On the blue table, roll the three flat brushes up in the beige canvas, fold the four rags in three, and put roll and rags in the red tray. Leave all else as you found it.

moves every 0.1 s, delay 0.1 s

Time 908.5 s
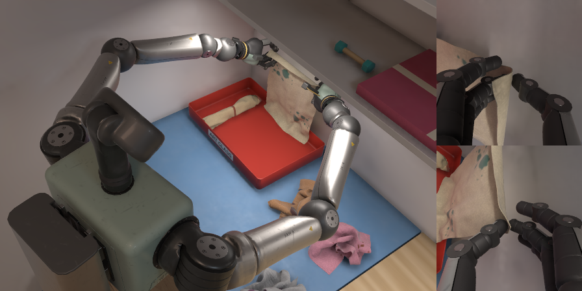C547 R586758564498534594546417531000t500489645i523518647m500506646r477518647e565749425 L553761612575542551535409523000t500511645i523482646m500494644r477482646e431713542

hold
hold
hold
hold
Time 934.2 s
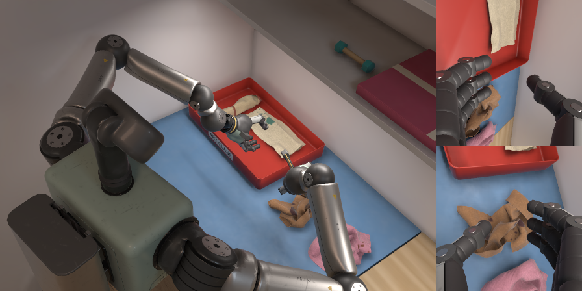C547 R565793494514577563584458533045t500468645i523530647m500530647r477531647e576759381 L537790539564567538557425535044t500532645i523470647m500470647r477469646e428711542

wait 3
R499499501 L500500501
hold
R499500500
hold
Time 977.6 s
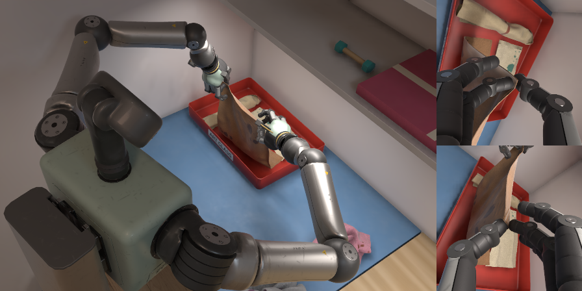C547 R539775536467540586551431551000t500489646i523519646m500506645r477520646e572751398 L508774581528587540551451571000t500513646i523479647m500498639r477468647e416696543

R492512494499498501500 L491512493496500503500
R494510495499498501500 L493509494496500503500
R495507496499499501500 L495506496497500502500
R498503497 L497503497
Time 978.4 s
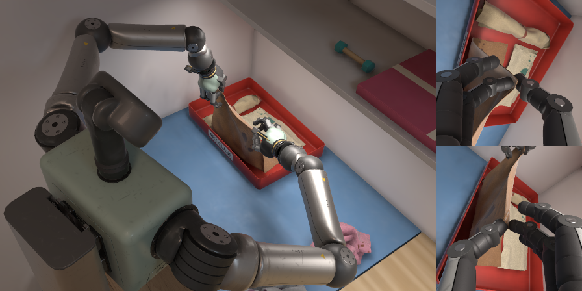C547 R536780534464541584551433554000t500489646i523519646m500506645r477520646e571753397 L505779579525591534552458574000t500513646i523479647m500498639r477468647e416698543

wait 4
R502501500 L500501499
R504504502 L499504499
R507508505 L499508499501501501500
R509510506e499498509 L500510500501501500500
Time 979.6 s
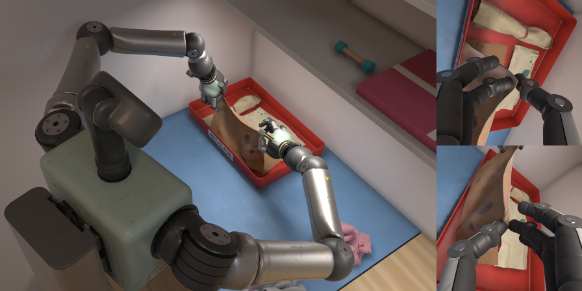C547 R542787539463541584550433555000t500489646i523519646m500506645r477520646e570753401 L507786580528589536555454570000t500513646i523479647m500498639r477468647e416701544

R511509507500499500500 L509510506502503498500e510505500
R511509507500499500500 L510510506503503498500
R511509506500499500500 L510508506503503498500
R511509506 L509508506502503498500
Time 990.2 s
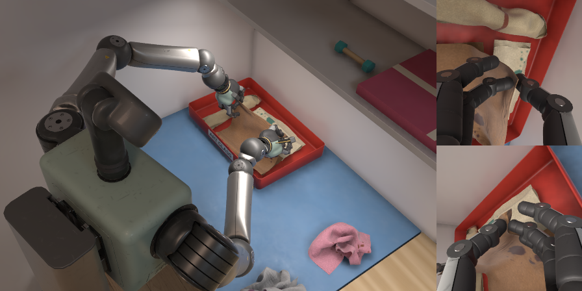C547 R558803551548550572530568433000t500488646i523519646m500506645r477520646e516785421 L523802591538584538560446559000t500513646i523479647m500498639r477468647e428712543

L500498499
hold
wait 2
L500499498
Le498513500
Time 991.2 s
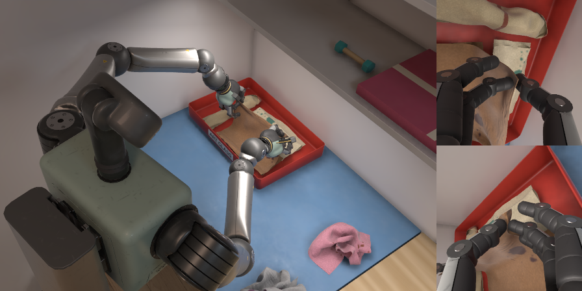C547 R558803551548550572530568433000t500488646i523519646m500506645r477520646e516786421 L523802591538584538560446559000t500513646i523479647m500498639r477468647e426721543

Le498525496
Le499523496
Le500523495
Le501522495
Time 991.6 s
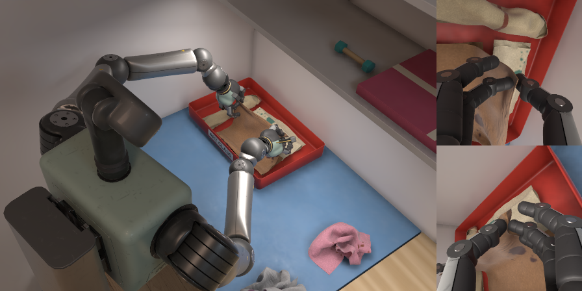C547 R558803551548550572530568433000t500488646i523519646m500506645r477520646e516785420 L523802591538584538560446559000t500513646i523479647m500498639r477468647e424731541

L499499498e502522494
Le503523493
Le504522492
L500500498e505522491
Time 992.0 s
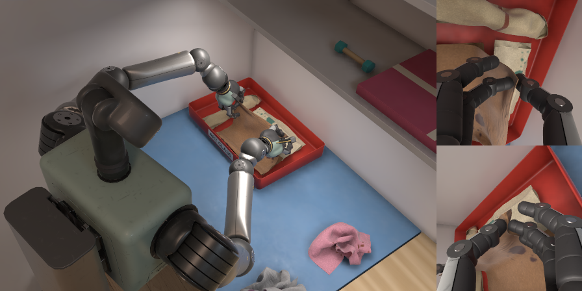C547 R558803551548550572530568433000t500488646i523519646m500506645r477520646e516785420 L523802591538584538560446559000t500513646i523479647m500498639r477468647e424741539

Le506522490
Le507521490
Le507520489
Le508520488
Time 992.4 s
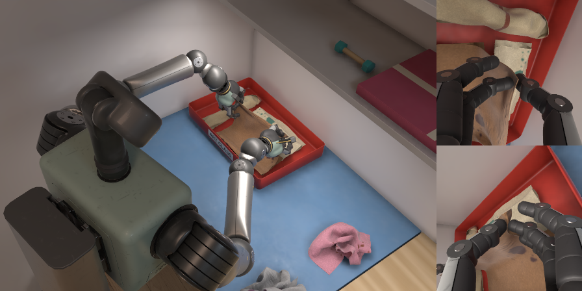C547 R558803551548550572530568433000t500488646i523519646m500506645r477520646e516785420 L523802591539584538560446559000t500513646i523479647m500498639r477468647e425750534

Le509520487
Le510520487
L500499498e510519486
Le511518485
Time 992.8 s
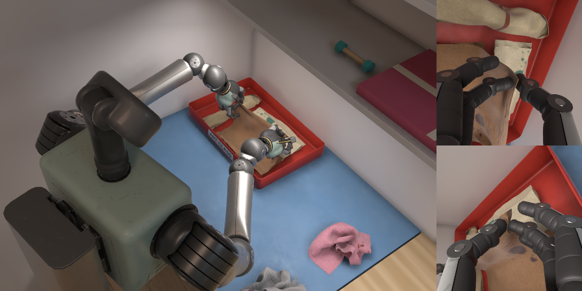C547 R558803551548550572530568433000t500488646i523519646m500506645r477520646e516785420 L523802591539584538560446559000t500513646i523479647m500498639r477468647e429759529

L500499498e511517484
Le512516484
Le512515484
L500498498e515518480
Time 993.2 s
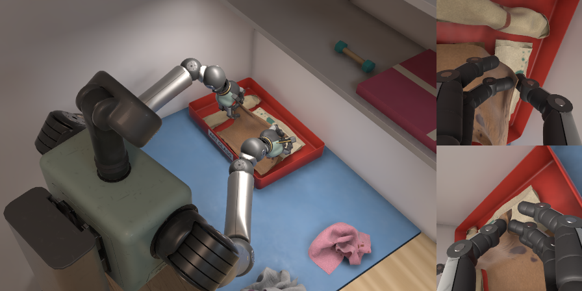C547 R558803551548550572530568433000t500488646i523519646m500506645r477520646e516785420 L523802591539584538559446559000t500513646i523479647m500498639r477468647e431764524

Le520524472
R501499498 L500502496500501501500e514514481
R501500499498499501500 L501500501500501501500e512505490
R501503499497498501500 L502504499498500502500
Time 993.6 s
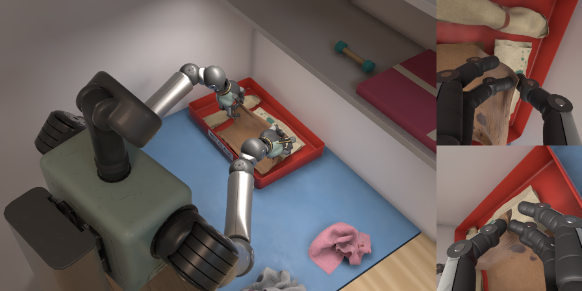C547 R558803551548550572530568433000t500488646i523519646m500506645r477520646e516785421 L523802591538584538560446559000t500513646i523479647m500498639r477468647e437771516

R501503500496498501500 L503502501499499502500
R501503499495498502500 L503503500499500502500
R501502499496498502500 L502504500498500502500
R501503499496498502500 L502504499497500502500
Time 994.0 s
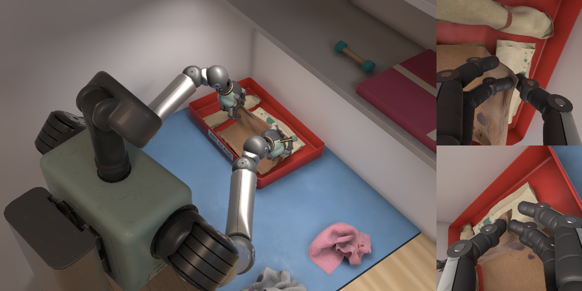C547 R559805551544556570530564430000t500488646i523519646m500506645r477520646e516784422 L524805592536586536562450560000t500513646i523479647m500498639r477468647e439768517

R500504498495498502500 L501503499497500503500
R499504498494497502500 L499503498497500503500
R499504498494497502500 L499504498497499504500
R498503498495497502500 L498503497497499504500m500508495
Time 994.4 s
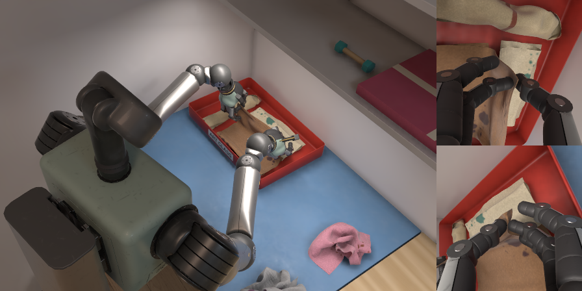C547 R559807551540562567531559426000t500488646i523519646m500506645r477520646e517782424 L525807592532589531564455563000t500513646i523479647m500498639r477468647e443765519

R498502497495498502500 L497502496497499503500
R497502496495498501500 L497502496497499503500
R496502496496498501500 L497502496497499503500
R496502496496498502500 L496502496497499503500
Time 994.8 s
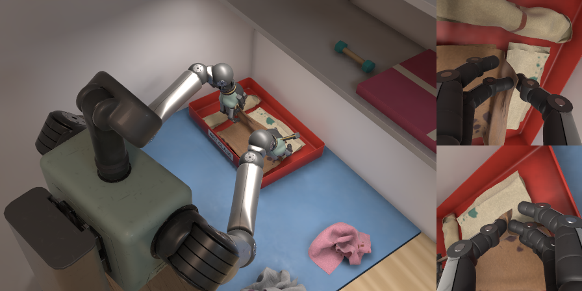C547 R557809550537568563533554423000t500488646i523519646m500506645r477520646e517782425 L524809591527592527565462566000t500513646i523479647m500498639r477468647e445763519

R497502496495498502500 L496502496497499503500
R497502496495498501500 L497501496497500503500
R497502496496498501500 L497501496497500503500
R496502496496497502500 L496501495497499503500
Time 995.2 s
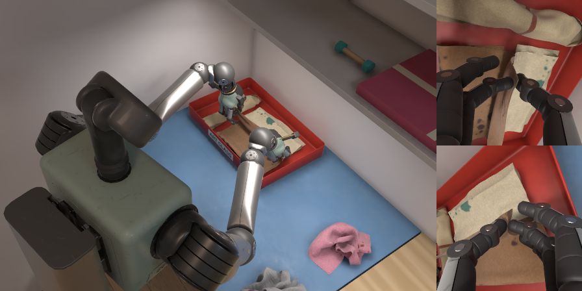C547 R556811549533573559534549420000t500488646i523519646m500506645r477520646e517781426 L522810590523595523566468568000t500513646i523479647m500498639r477468647e447761519

R496501496496497502500 L496502495497499504500
R496501496496497501500 L496501496497499504500
R497501496496497501500 L496501496497499503500
R497501496496497501500 L496501495497500503500
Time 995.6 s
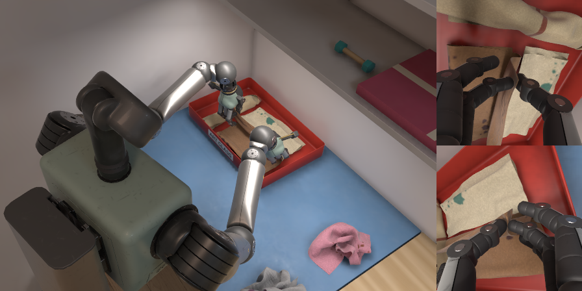C547 R554812548529578556537545419000t500488646i523519646m500506645r477520646e516780427 L520812589517597519566474571000t500513646i523479647m500498639r477468647e449759520

R496501497496497501500 L496501495497500503500
R496501497496497501500 L496500495496499503500
R497501496496497502500 L496501495496499504500
R497501495496497502500 L496501495497499504500
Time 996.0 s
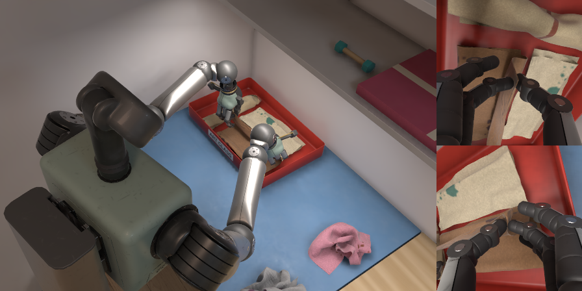C547 R553813547526581552540540418000t500488646i523519646m500506645r477520646e516779429 L519813587513598513566481572000t500513646i523479647m500498639r477468647e451756521

R496501496496497501500 L496500495497499503500
R496501496497497501500 L495500495497499503500
R495501496497497501500 L495501495497500503500
R495501496496497501500 L496500495497500503500
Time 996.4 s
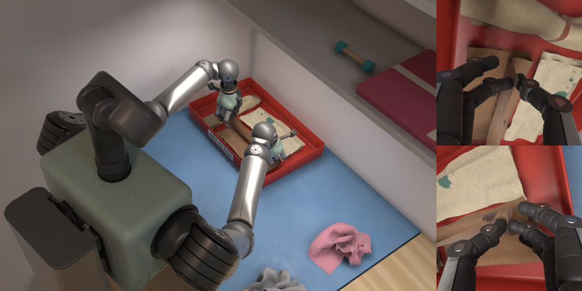C547 R551814546522585549543536417000t500488646i523519646m500506645r477520646e515779430 L517814586508599509566488574000t500513646i523479647m500498639r477468647e453754522

R496500496496497501500 L496500496497499503500
R497500496496497501500m500492496 L495500495496499504500
R496500496497497501500 L495500495496499503500
R496500496497497501500e504496503 L495499495497499503500
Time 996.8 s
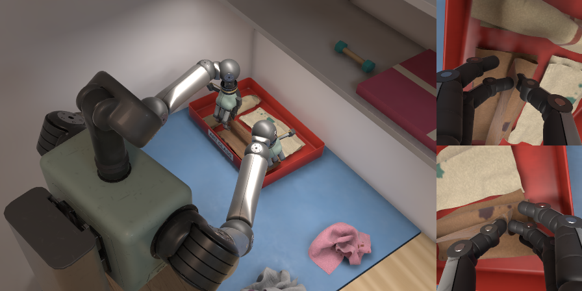C547 R549815544519588544546532417000t500488646i523519646m500506645r477520646e515778431 L515815585503600503566496575000t500513646i523479647m500498639r477468647e454750523

R496501495497498501500 L494500495497499503500
R496500495496498500500 L495499495497499503500
R495500495496497501500 L495500494497499503500
R495500496497497501500 L495500494497499503500
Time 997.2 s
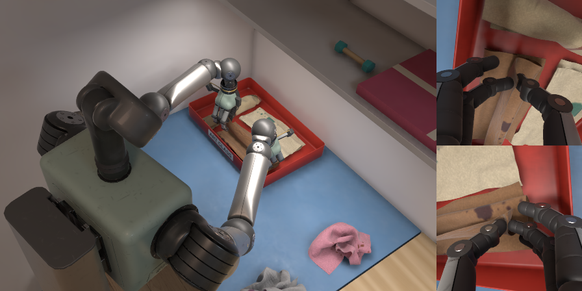C547 R547815543517590540549528418000t500488646i523519646m500506645r477520646e516777432 L513815584499600498565502576000t500513646i523479647m500498639r477468647e455747524

R496501496497497501500e504496503 L495499495496500503500
R496500496497497501500 L495499495496500503500
R497499495497497501500 L495500495497499503500
R496499496497498500500 L495499495498499503500
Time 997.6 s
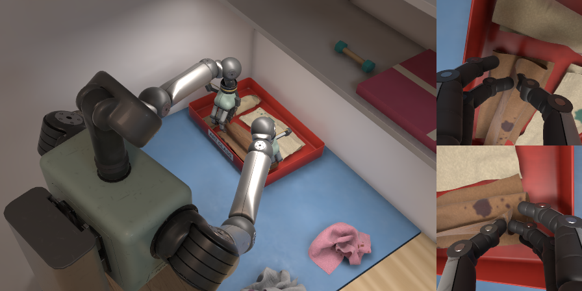C547 R545816542513592537553525419000t500488646i523519646m500506645r477520646e516776432 L512816582494600492564510576000t500513646i523479647m500498638r477468647e456743525

R497499497499499500500
R499499498
hold
hold
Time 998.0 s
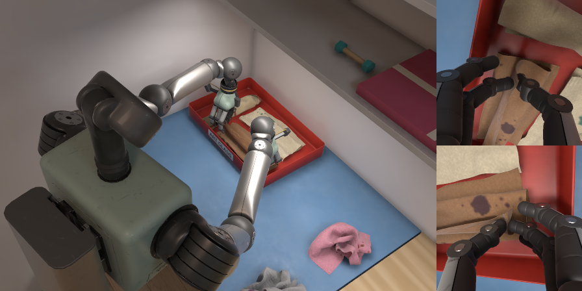C547 R545816541513593535554523419000t500488646i523519646m500506645r477520646e516776432 L511816582492599491563512576000t500513646i523479647m500498638r477468647e457742525

hold
hold
L499498496
L498498495
hold
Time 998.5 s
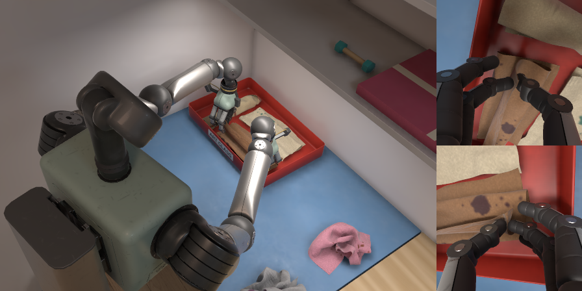C547 R545816541513593535554523419000t500488646i523519646m500506645r477520646e516776432 L511816581492599491563512576000t500513646i523479647m500498638r477468647e456742525

hold
hold
L499497497
R499499498 L499495497
R498499497500499499500 L498493497501501499500
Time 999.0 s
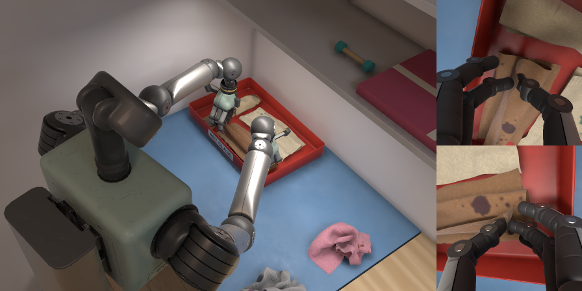C547 R544816541513593535554523419000t500488646i523519646m500506645r477520646e516776432 L511816581492599491563512576000t500513646i523479647m500498638r477468647e456742525

R497499497500498499500 L498493496
R497499496499498499500 L497494495501501499500
R497499496 L497494495502501498500
R496499495500499500500 L496495495
